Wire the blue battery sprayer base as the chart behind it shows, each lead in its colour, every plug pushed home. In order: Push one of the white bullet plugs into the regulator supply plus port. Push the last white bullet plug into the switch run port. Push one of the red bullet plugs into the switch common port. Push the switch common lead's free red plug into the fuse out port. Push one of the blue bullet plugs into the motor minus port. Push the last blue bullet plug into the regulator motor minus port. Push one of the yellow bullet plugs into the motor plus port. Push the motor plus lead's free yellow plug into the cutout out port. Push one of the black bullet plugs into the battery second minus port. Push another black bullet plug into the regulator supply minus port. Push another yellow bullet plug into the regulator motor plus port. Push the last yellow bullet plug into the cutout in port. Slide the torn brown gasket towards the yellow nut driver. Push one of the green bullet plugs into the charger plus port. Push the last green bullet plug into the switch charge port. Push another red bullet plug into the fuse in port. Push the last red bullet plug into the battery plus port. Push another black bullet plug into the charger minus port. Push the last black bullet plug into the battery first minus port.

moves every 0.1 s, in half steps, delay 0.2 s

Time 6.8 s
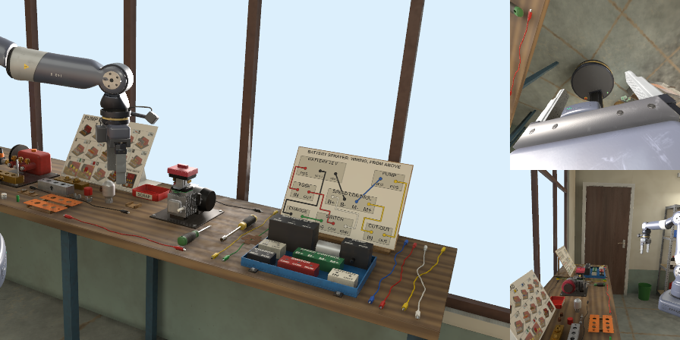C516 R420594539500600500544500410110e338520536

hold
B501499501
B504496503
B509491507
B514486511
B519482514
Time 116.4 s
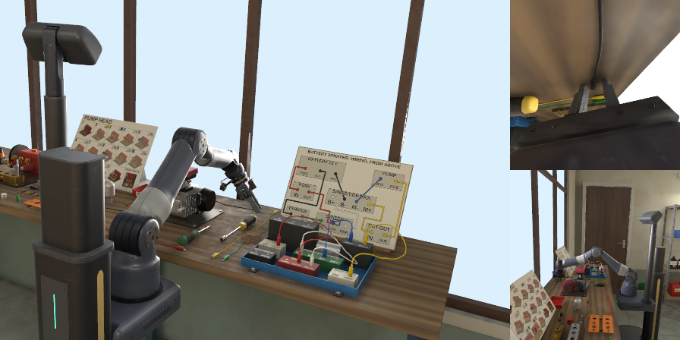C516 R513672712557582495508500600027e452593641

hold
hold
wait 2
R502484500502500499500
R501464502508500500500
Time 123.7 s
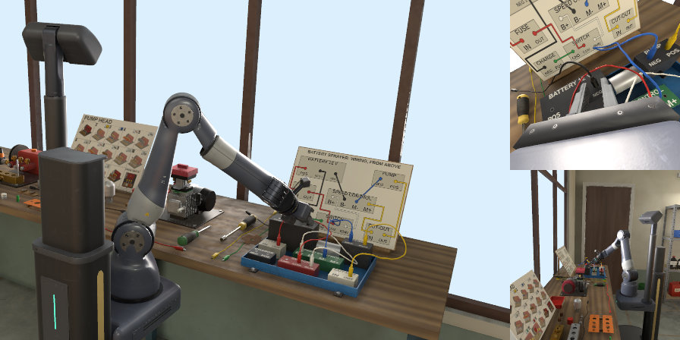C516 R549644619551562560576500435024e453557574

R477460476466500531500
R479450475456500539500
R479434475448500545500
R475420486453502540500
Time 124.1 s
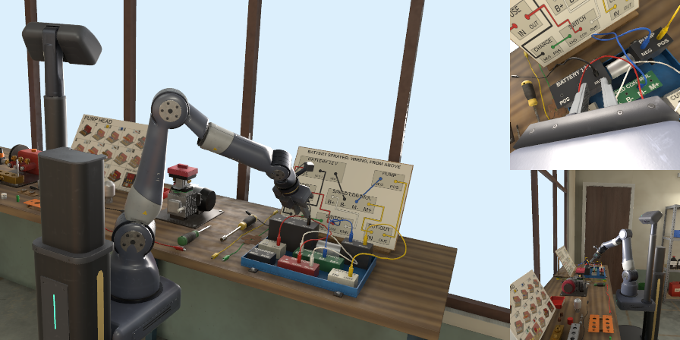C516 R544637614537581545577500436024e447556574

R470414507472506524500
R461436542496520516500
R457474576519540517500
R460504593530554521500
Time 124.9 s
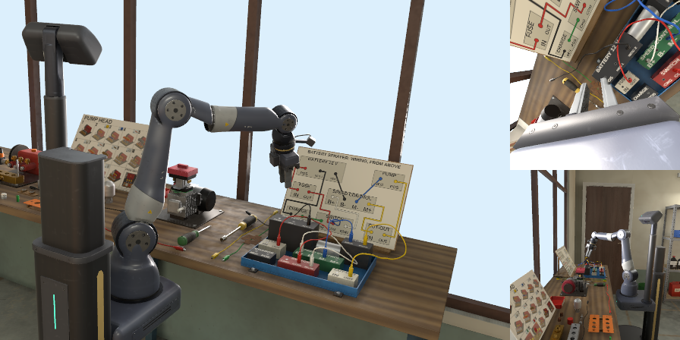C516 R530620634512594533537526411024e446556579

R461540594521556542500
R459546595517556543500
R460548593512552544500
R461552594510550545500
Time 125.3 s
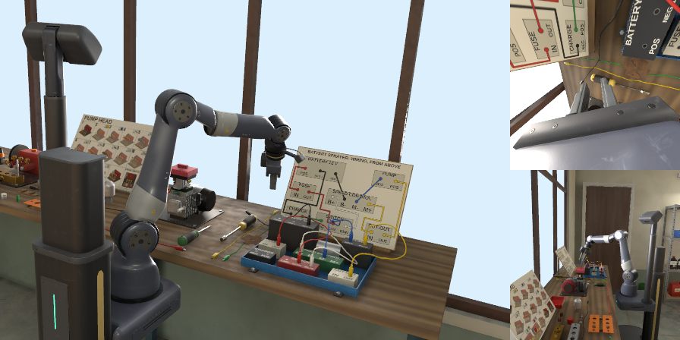C516 R521628654502590544486544411024e449557584

R463556594508548545500
R463562594504546544500
R464566592500544543500
R468570591499540541500
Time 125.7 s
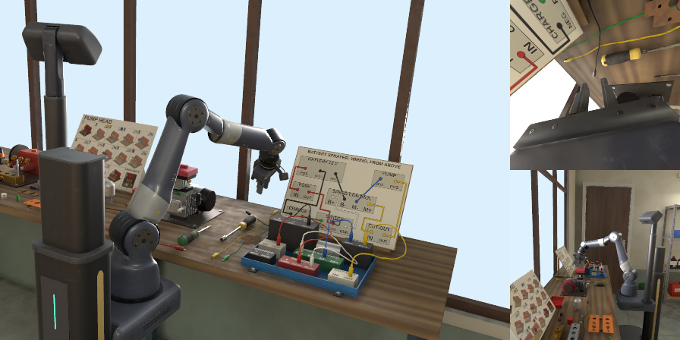C516 R512640675490586550441536428024e455561594

R471576590497538538500
R475574578496532534500
R483566564496524526500
R490554543496516516500
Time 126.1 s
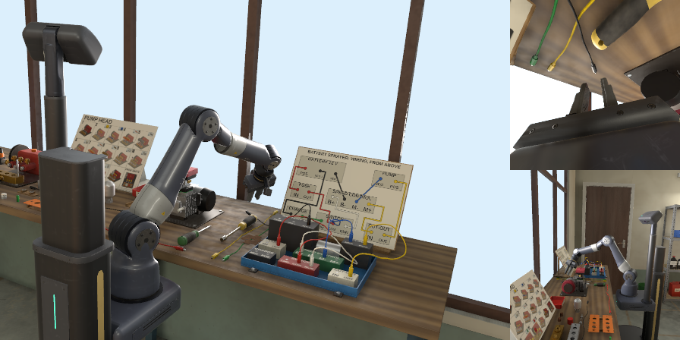C516 R505656695480583552415512449024e463570608

R493538523498508510500
R498518508
R500506500
R499500498500500500500
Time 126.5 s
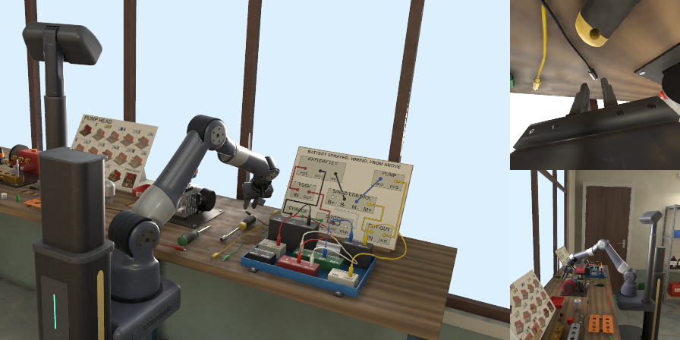C516 R503667704476582552409500458024e468579618

hold
R500498498
R499502496500494500500
R497506495500484500500
R497510495500482500500
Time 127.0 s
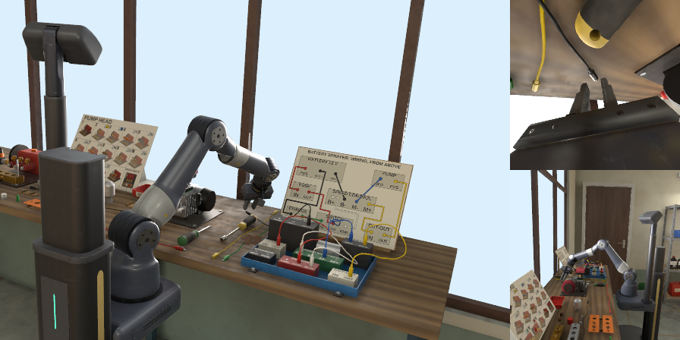C516 R503667704476582552409500458024e468579618

R499510498
R499510498
R500508498
R500508498
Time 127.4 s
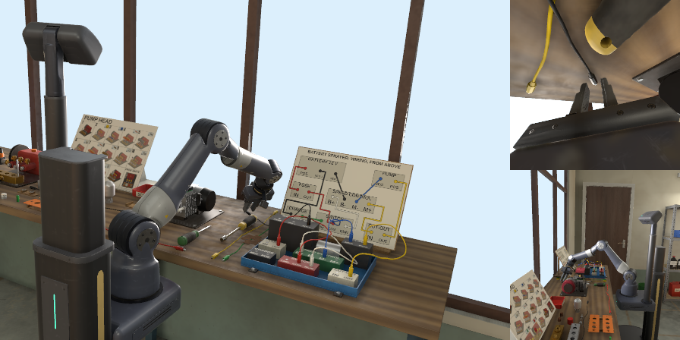C516 R503670703471582549414500449024e470582619

R500508498
R499508498
R499506498
R498504500
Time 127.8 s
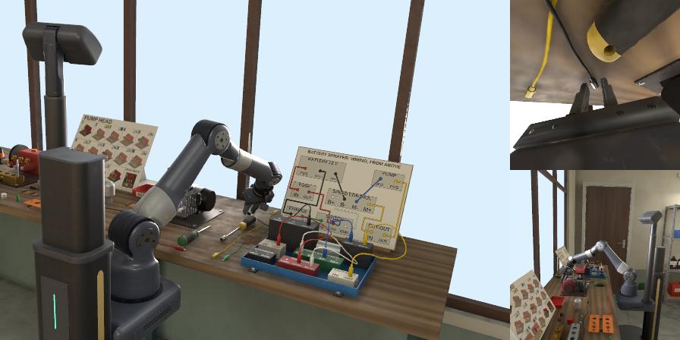C516 R503672703471582549414500449024e470583620

hold
R498506500500500500475
hold
hold
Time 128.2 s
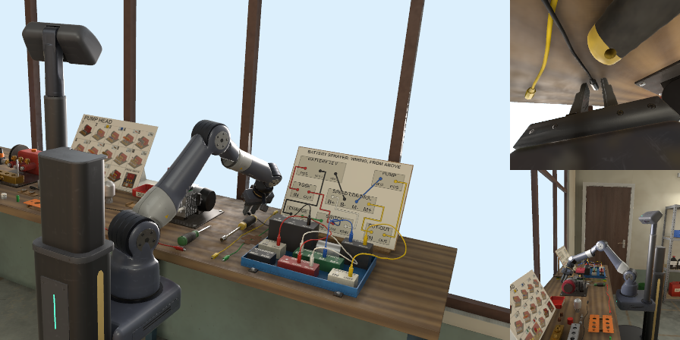C516 R503672703471582550414500449025e471583620

hold
hold
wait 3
R498502500498500500515
R498498500500500500500
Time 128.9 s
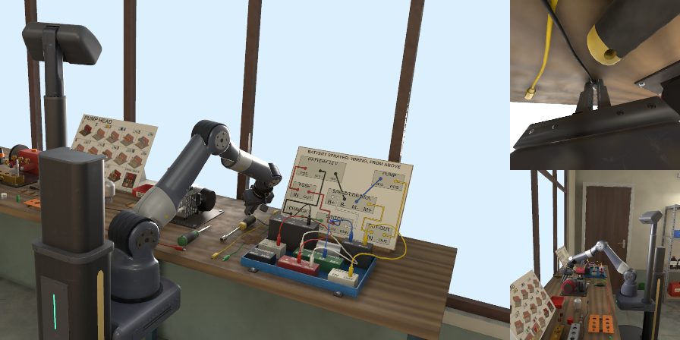C516 R503672703471582550414500449010e471583620

R500492500507500504500
R500484498513500507500
R501480496515500508500
R500480498513500507500
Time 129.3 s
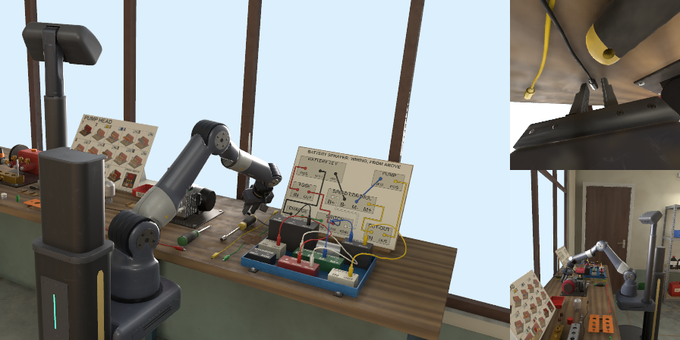C516 R503671703469580552414500449025e471582619

hold
hold
hold
hold
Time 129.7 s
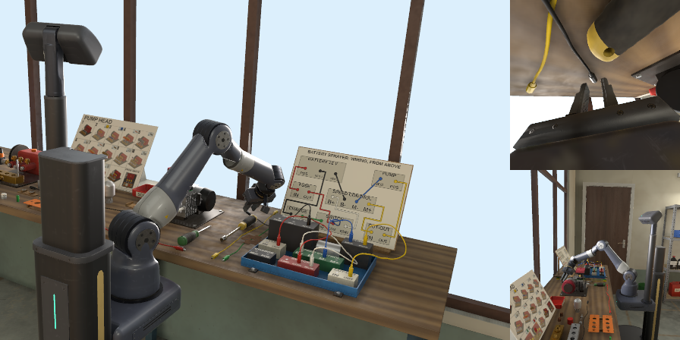C516 R503668703466575557414500449025e472582618

hold
R499498498
hold
R499498498
R499500498
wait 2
R499504498
R498510500502498500500
R500510500
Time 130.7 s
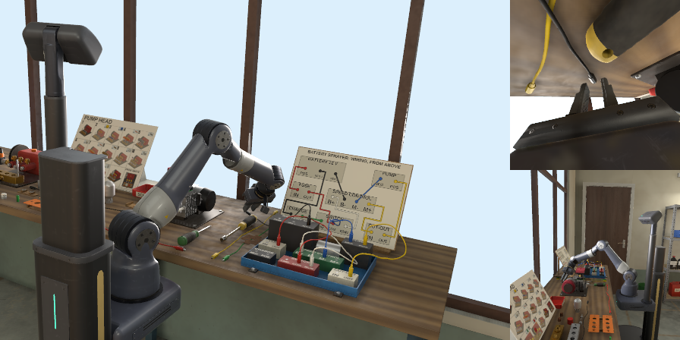C516 R503669703466575557414500449025e472582617

R500508498
R499506498
R498508500
R500506500
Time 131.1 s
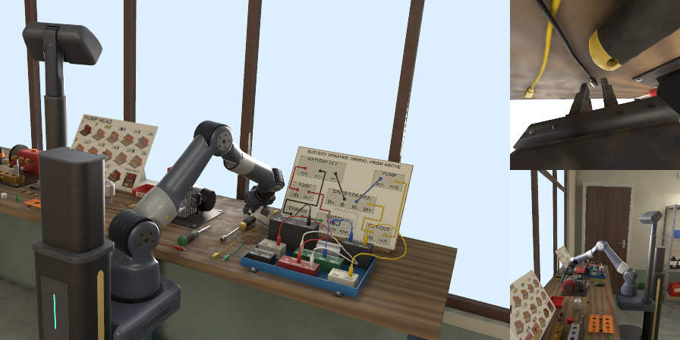C516 R502671703466574558414500449025e473583618

R500504498
R500504498500500500475
hold
hold
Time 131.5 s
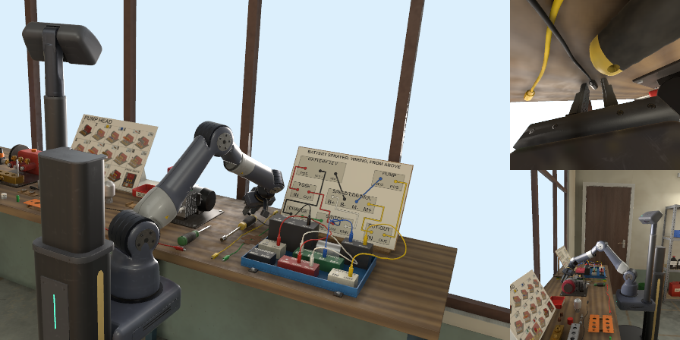C516 R502672703466574558414500449025e473583618

hold
hold
hold
R497490495500500498500
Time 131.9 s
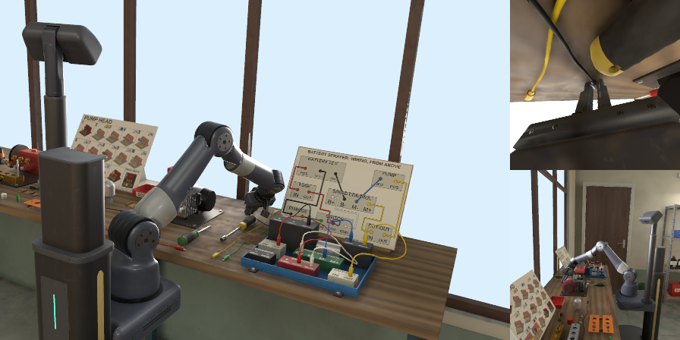C516 R503672703465574558414500449010e473583618

R496472489503498495500
R505438479510492484500
R520414468517486473500
R535404457523482464500
R547404449525478456500
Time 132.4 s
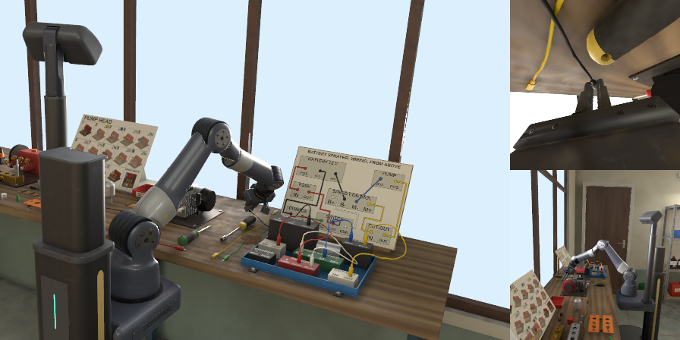C516 R503663700470574561417510445010e469576612

R554408445524478452500
R555412443522478450500
R555416439519478447500
R556422435515480444500
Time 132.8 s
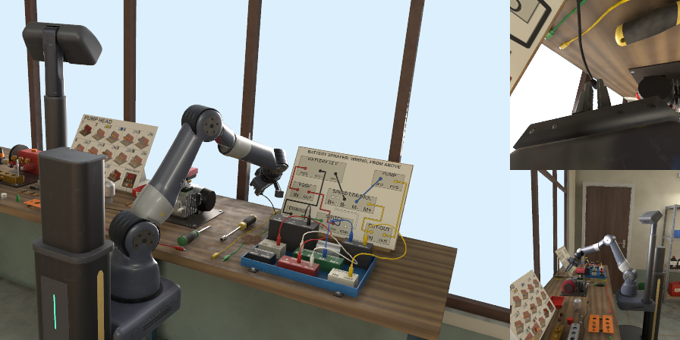C516 R513645690481570569433542439010e464568602

R557428433513480444500
R556430429509480443500
R557434425506480442500
R556438421504482439500
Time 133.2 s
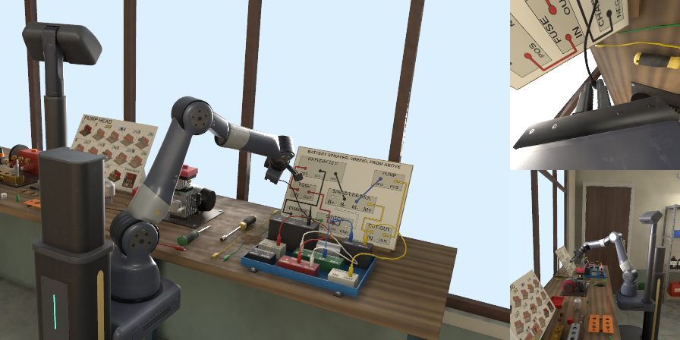C516 R527626674500564577472574438010e457561588

R553444416500482438500
R549450413494482437500
R548460409490482436500
R543470405488482438500
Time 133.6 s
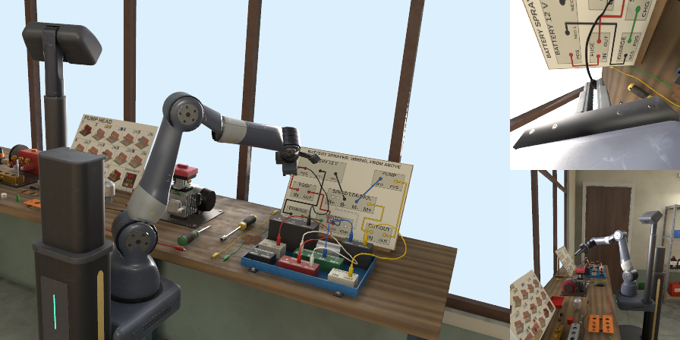C516 R538614659515559579511578439010e453558582

R539482402481482440500
R534494401477482441500
R530512400474482445500
R523530401473482450500
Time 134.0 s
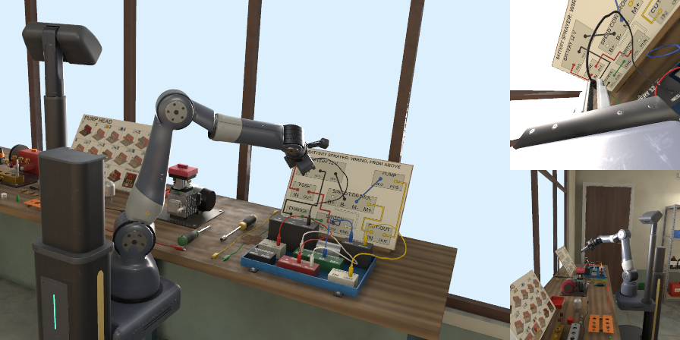C516 R547607638531556577553557437010e449556575

R518550406471482458500
R510570414471482466500
R504590423473480475500
R501600434477482484500
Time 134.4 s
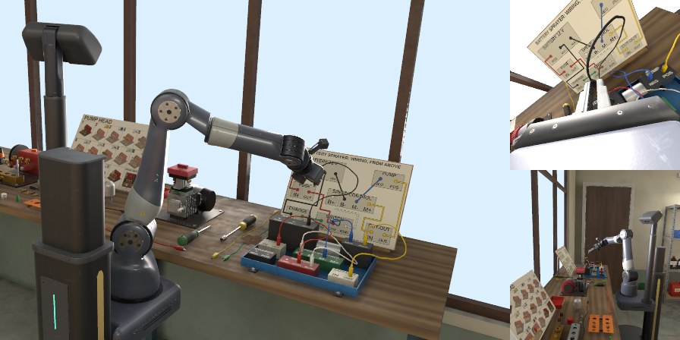C516 R553613617542556571577519439010e448556571

R498610448481484492500
R495614462486484499500
R495602476489486504500
R496584489492490506500
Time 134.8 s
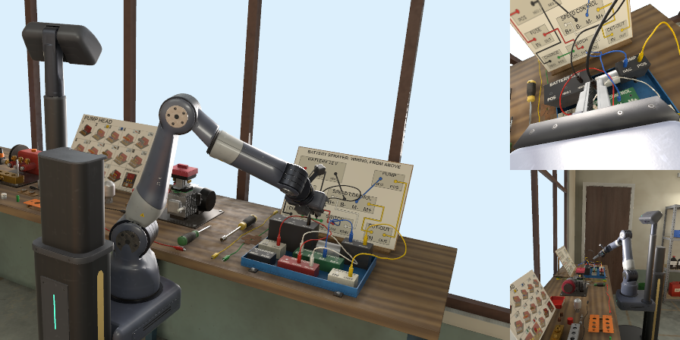C516 R553638601539563567587498451010e460560567

R499558498497494505500
R500536502499496504500
R500516502
hold
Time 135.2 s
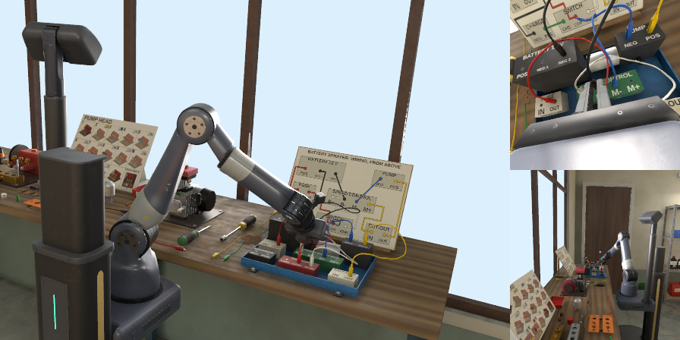C516 R553654599533567567590499457010e467563566

hold
hold
R500498500
hold
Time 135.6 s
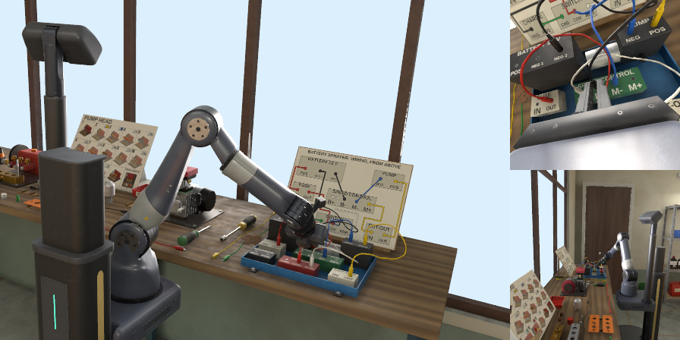C516 R553656599531567567590500457010e469564566

R501498502
hold
hold
hold
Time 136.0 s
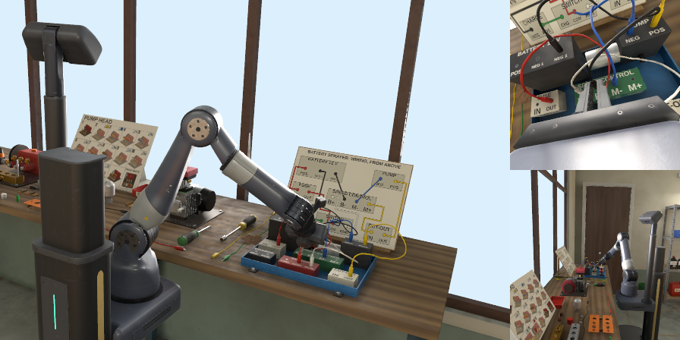C516 R553656599532567567590500457010e469564566

hold
hold
R500504500
R500512500
R500516502
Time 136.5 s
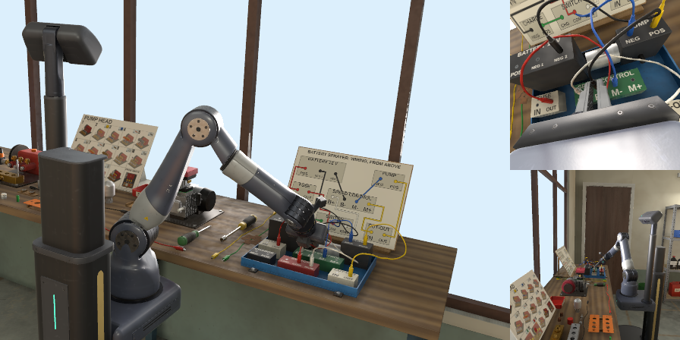C516 R553656599532567567590500457010e469564566

R500514502
R498516500
R500520500
R500524500
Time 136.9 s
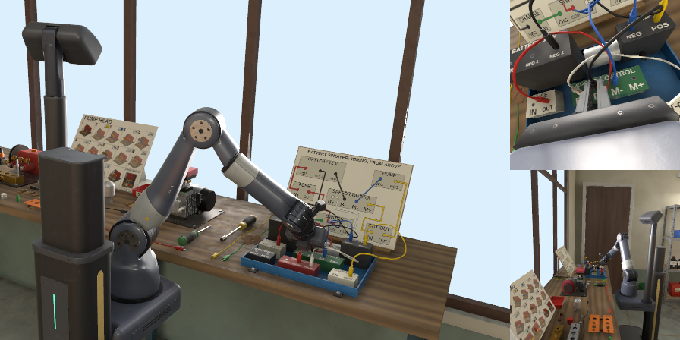C516 R553659599532567567590500457010e471565566

R500526500
hold
hold
R500512500
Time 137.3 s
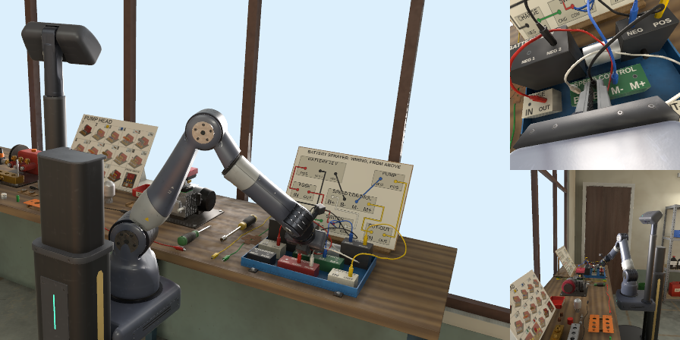C516 R553661599532566568591500458010e472566565

R500506500
R500504500
hold
hold
R500500500500500500500
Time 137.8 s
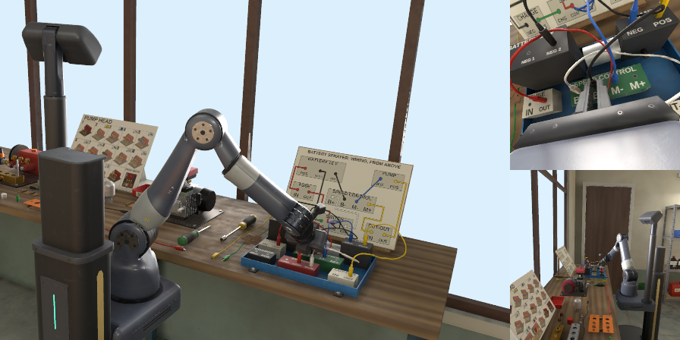C516 R553661599532567567591500458010e472566565

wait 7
R500500500500500500514
hold
hold
hold
R498496500
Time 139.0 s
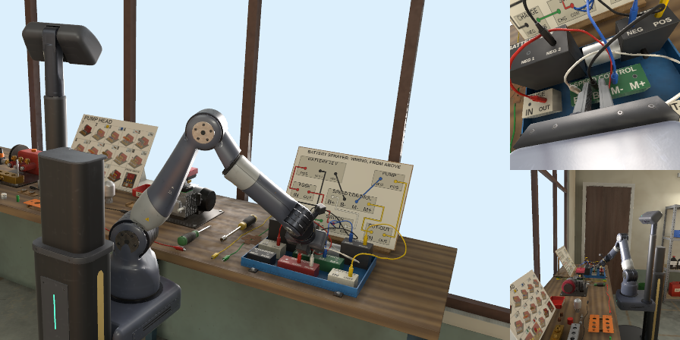C516 R554661599532567567591500458020e472566565

R494488490495500503500
R487474478488500505500
R482452465475500511500
R478434456461500518504
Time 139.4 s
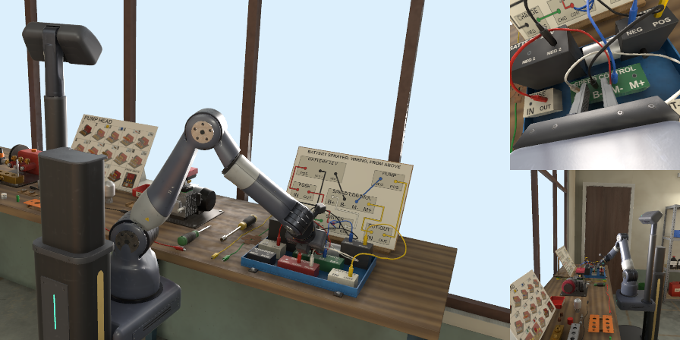C516 R553660598531568566591500458024e471566565

R477418458449498525500
R479404460442500527500
R482392473450500521500
R480394499461494507500
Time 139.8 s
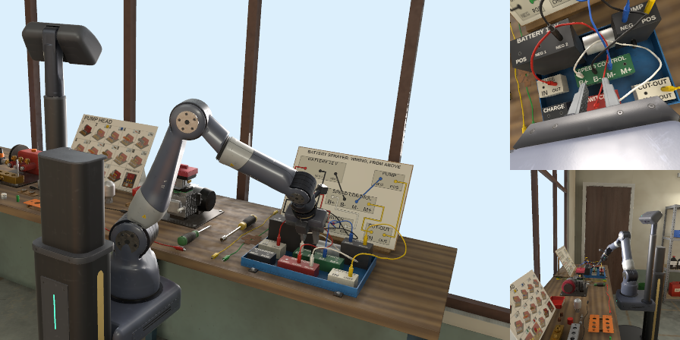C516 R548643589519590540591500458028e459559569

R472422547471474491500
R466452593478454478500
R466480611482444473500
R465494613480438471500
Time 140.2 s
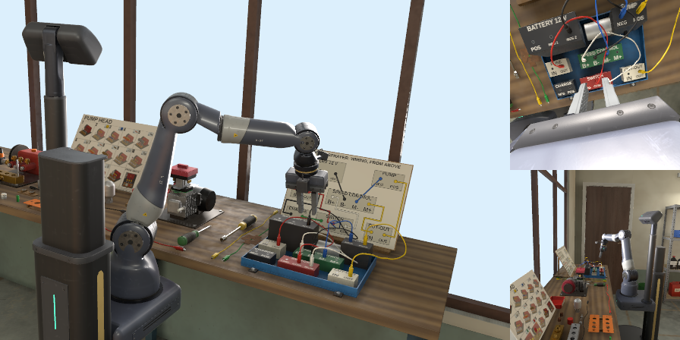C516 R544625590515597518594492466028e453557573

R468502610480436473500
R470508610480434473500
R472512609480436473500
R472514609480436473500
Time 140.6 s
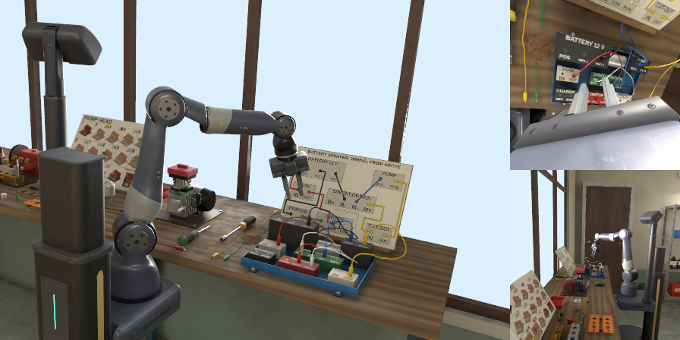C516 R537623615528595513594470514028e443555577

R474520609480436473500
R474524609479436475500
R476528609479438475500
R479530608480438473500
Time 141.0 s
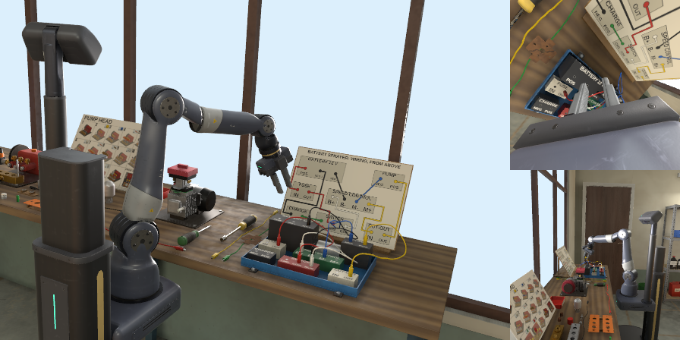C516 R530626639542590515567459562028e440555582

R483534609480438473500
R484538609482440473500
R489544608482442473500
R491550607482444471500
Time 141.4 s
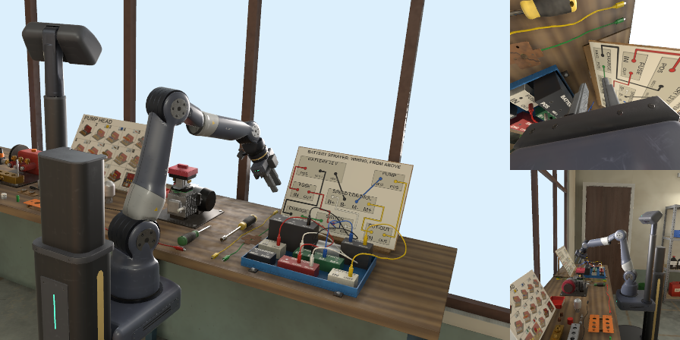C516 R526633664551583522521463590028e443557591

R497554602482446471500
R503560599484448474500
R512568595484452474500
R519574585485458476500
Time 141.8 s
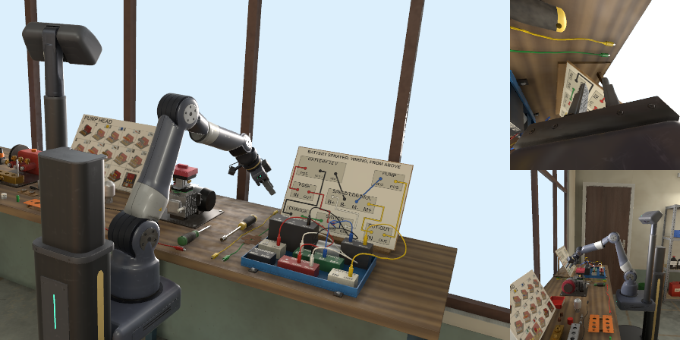C516 R523644688555576534473478594028e448563605

R527572562488470483500
R532564540491480488500
R529546517496490493500
R520526503499498498500
